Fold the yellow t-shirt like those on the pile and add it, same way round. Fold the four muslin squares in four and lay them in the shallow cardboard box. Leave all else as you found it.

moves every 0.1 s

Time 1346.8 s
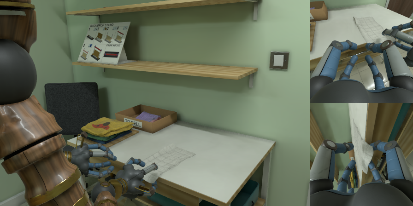C515 R486646503549524584431569521063t500457678i541500677m500540678r460500678e477614344 L443639519583534545555433449042t500531679i531500679m500469679r469500679e315555535

Rt500503499i497500499m500497499r504500499
Rt500508497i489500496m500489496r511500496
Rt500501501i501500501m500502501r498500501
Rt500498502
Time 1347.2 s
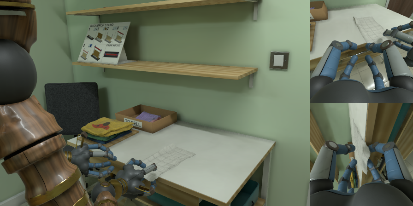C515 R486646503549524584431569522057t500460678i538500677m500537677r463500677e477614344 L443639519583534545555433449042t500531679i531500679m500469679r469500679e315555535

hold
hold
hold
R500499498t500502500i498500500m500498500r502500500
R500499498500501500500t500504498i494500498m500494498r506500498
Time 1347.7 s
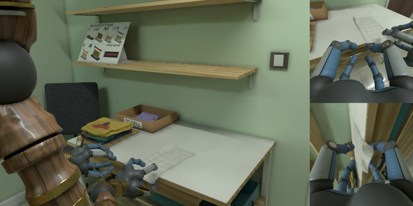C515 R486646503550524584431569522062t500459679i541500679m500541679r459500679e477614344 L443639519583534545555433449042t500531679i531500679m500469679r469500679e315555535

R501499498t500502500i498500500m500498500r503500500
R501499498t500504500i496500500m500496500r504500500
R501500498t500503501m500497501r503500501
R501500498t500504500i496500500m500496500r505500500
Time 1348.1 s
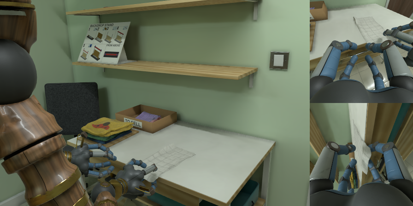C515 R486646502550524583431569522053t500463679i537500678m500537679r464500679e477614344 L443639519583534545555433449042t500531679i531500679m500469679r469500679e315555535

R501499497t500504500i496500500m500495500r505500500
R501499497t500505500i496500500m500495500r505500500
Rt500504500i496500500m500495500r505500500
R501500498t500505500i496500500m500495500r505500500
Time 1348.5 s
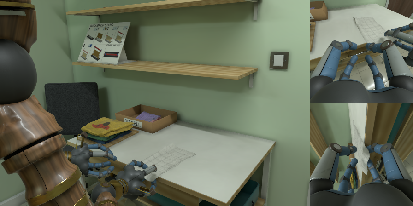C515 R487646502550524583431569522042t500469679i532500679m500531679r470500679e478613343 L443639519583534545555433449042t500531679i531500679m500469679r469500679e315555535

R501500497t500505500i496500500m500495500r505500500
R501499497t500504500i496500500m500495500r505500500
R502499499t500505500i496500500m500495500r505500500
R503500500t500505500i496500500m500495500r506500500
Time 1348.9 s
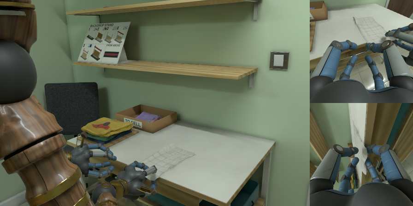C515 R488646501550524583431569522031t500475679i528500679m500525679r475500679e479613343 L443639519583534545555433449042t500531679i531500679m500469679r469500679e315555535

R502500499t500505500i496500500m500495500
R501500498t500505500i495500500m500494500r506500500
R501500497t500505500i495500500m500495500
R501501497t500505500i495500500m500494499r506500499
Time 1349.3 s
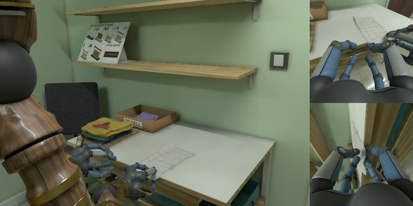C515 R488647501550524583431569522018t500481679i522500679m500519679r481500679e479613343 L443639519583534545555433449042t500531679i531500679m500469679r469500679e315555535

R501501497t500504500i495500500
R501501498i495500500m500497500
R501501499i495500500
Rt500504498i495500497m500495497r505500497
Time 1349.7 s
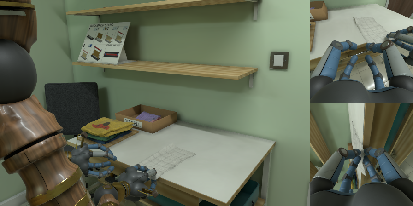C515 R489648500550524583431569522011t500485679i517500679m500516679r485500678e479613342 L443639519583534545555433449042t500531679i531500679m500469679r469500679e315555535

R500499499t500501500i498500500m500499500r500500501
Rt500502500i498500500m500498500r501500501
Rt500502501i497500501m500497501r502500501
Rt500503498i495500497m500495497r505500497
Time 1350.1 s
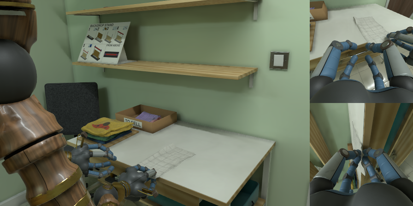C515 R489648500550524583431569522007t500487679i515501679m501514679r486500679e479612342 L443639519583534545555433449042t500531679i531500679m500469679r469500679e315555535

Rt500511493i484499490m500483490r517500490
Rt500518489i474499483m499474483r526501483
Rt500523485i468499477m498468477r532501477
Ri468498477
Rm498469477r531502477
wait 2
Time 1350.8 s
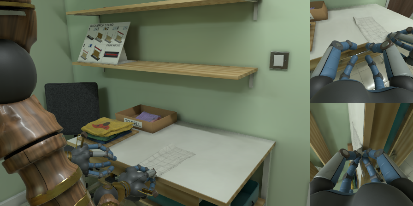C515 R489648500550524583431569522002t500489677i513503678m502511677r489498677e479612342 L443639519583534545555433449042t500531679i531500679m500469679r469500679e315555535

R500499499500499501500 L503502496500501500500t500501500i501500500m500499500r499500500
R500499499500498501500 L507506493500502500500
R500499498500496500500 L510509491501503500500
R500499498500495500500 L513510490501503499500
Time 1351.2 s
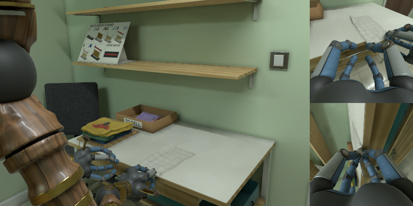C515 R489648500546524585429568519002t500489677i513503678m502511677r489498677e482611341 L447642516584534542553434447044t500532679i532500679m500468679r468500679e317557535

R501500499500495500500 L514511490500503499500
R501499499500495500500 L514511491500504500500
R501499498500495500500 L513509492501504500500
R500499499500495500500 L513508492500504499500
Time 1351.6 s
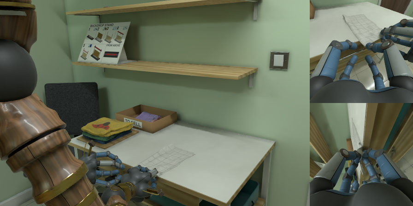C515 R489648500540525588428568514002t500489677i513503678m502511677r489498677e486608339 L453647512587533538549433444044t500532679i532500679m500468679r468500679e323561534

R500499499500495500500 L513507493500503499500
R500499499500495500500 L513506493500503499500
R500499499500495500500e507496497 L513504495500504500500
R500499499500495500500 L513503496501504500500
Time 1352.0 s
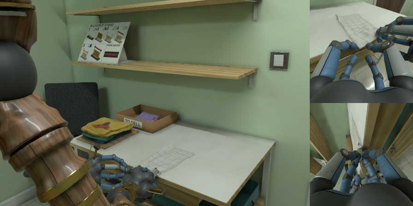C515 R489648500533525591427568508002t500489677i513503678m502511677r489498677e490606338 L460650510589532533546433441044t500532679i532500679m500468679r468500679e328564533

R500499499500495500500 L512502496501504499500
R500499499500495500500 L512500497500503499500
L515500500
R500500499500498500500 L518499503
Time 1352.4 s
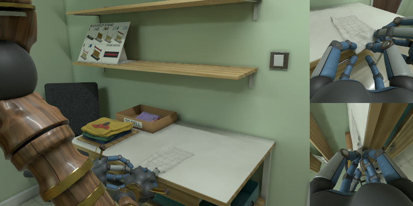C515 R489648500528525593427568504002t500489677i513503678m502511677r489498677e493603337 L466650510590531530543433440044t500532679i532500679m500468679r468500679e333564533

R500500500500498500500 L516499505
R500499500500498500500 L512499506t500499500m500501500r501500500
L507497505i499500500
L503496504t500498500i498500500m500502500r502500500
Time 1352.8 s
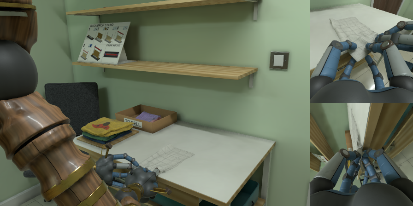C515 R489648500526525593427568502002t500489677i513503678m502511677r489498677e495603337 L471650512590531530543433440043t500531679i532500679m500469679r469500679e337564533

L500496502t500497499i496500499m500505498r505500498
R500499499 L499496501t500499500i498500500m500501500r501500500
hold
hold
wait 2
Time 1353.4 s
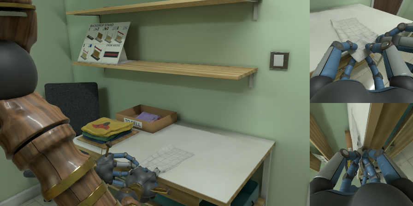C515 R489648500526525593427568502002t500489677i513503678m502511677r489498677e495602337 L471649513590531530543433440040t500530679i529500679m500470679r470500679e337563534

L497498500t500499499i498500499m500502499r502500499
L496496501t500494497i492500496m500509496r509500496
L498496502t500495500i496500500m500505500r505500500
L499497501t500497501r503500501
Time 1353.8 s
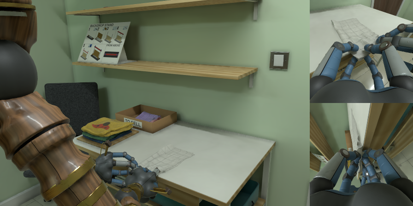C515 R489648500526525593427568502002t500489677i513503678m502511677r489498677e495602337 L470648514590531530543433440029t500525678i525500677m500476678r476500678e336562534

L498497500t500498502i499500502m500501502r501500502
L497497500t500496501i497500501m500504501r504500501
L498498501t500495500i496500500m500505500r505500500
L498500501t500494500i495500500m500506500r506500500
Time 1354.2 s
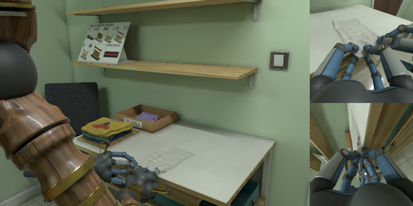C515 R489648500526525593427568502002t500489677i513503678m502511677r489498677e495602337 L470647514590531530543433440022t500521679i522500679m500479679r479500679e336561535

L498501502t500495500i495500500m500505500r505500500
L498502501i495500500
L499501500t500495497i493500496m500508496r508500496
Lt500494497i492500496m500510495r510500495
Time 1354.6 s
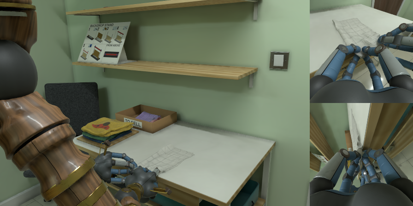C515 R489648500526525593427568502002t500489677i513503678m502511677r489498677e495602337 L469648515590531530543433440009t500515678i515500677m500486678r486500678e335562534

Lt500493497i492500496m500510495r510500495
Lt500488494i484499491m500517490r518500490
Lt500481488i474499482m501527481r528501480
Lt500480487i474498481m502528480r530501479
Li474497482
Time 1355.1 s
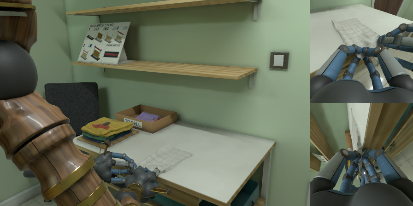C515 R489648500526525593427568502002t500489677i513503678m502511677r489498677e495603337 L470648515590531530543433440002t500512677i511503675m498490676r487499677e335562534

Lt500480487i474497482m502528480r531501478
Ri468497477 Lt500480486i474497481m502528479
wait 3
R500496499500500501500 L499496500498499498500
R500493499500501503500 L499492500495498497500
R500488500501503504500 L500488501492497495500
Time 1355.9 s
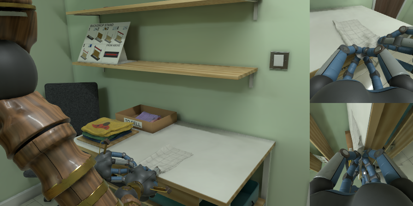C515 R489646500526526593425566503002t500489677i513503678m502511677r489498677e496602337 L470646515591529530542428444002t500512677i511503675m498490676r487499677e334562534

R500485501501504505500 L501484502491496493500
R500482501500503505500 L501482502491496494500
R501481502499503504500 L501481502492497495500
R502479503 L503479503495498497500
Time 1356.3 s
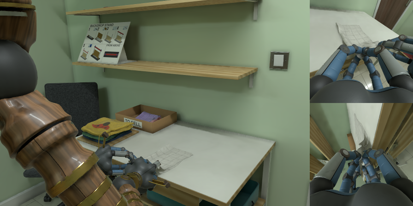C515 R490638501529528591421561507002t500489677i513503678m502511677r489498677e499600338 L470638516591526532538418457002t500512677i511503675m498490676r487499677e329564533

R503478504499501501500 L504478504498499500500
R505476505499501500500 L505476505499499501500
R505475505499502500500e511492510 L505475506499499500500
R506475506499502500500e511492510 L505475506498499500500
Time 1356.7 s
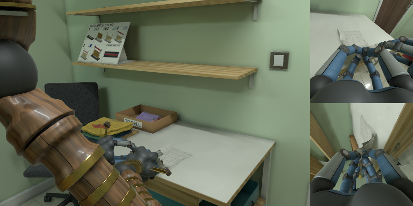C515 R492628504531530590421560507002t500489677i513503678m502511677r489498677e504596342 L473628519590527533540418459002t500512677i511503675m498490676r487499677e329557536

R505474507499501501500e513491512 L506474507498499501500
R506474507499501501500e514490513 L506474507498499501500
R507474507499501500500e514490514 L506475507
R506475507498501500500 L506475506499499501500
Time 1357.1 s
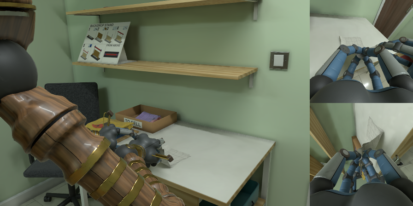C515 R495617507532532589420560507002t500489677i513503678m502511677r489498677e510592347 L476617522590529533541417462002t500512677i511503675m498490676r487499677e331547540

R506476507498502501500 L506476507498498501500
R507476508 L507476508
R507477509499501500500 L508477509498499501500
R508477509498501500500 L508477509498499501500
